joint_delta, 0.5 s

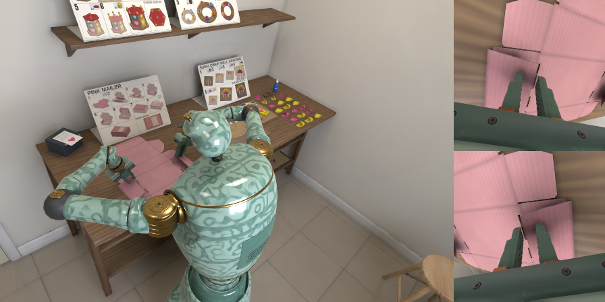R joints 105 48 -103 102 -95 70 -152, 521 -160 843, -1 40 -92, 1 -92 -40, 20. L joints 99 45 -94 104 -104 73 -143, 517 123 845, 2 -41 -91, 1 -91 41, 20. Torso joints 218. Base. Camera -344 540 1819, 48 -61 -64, -70 -70 13

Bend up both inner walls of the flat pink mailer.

R628486434514416665488505 L633492433516442675492505 B500500500
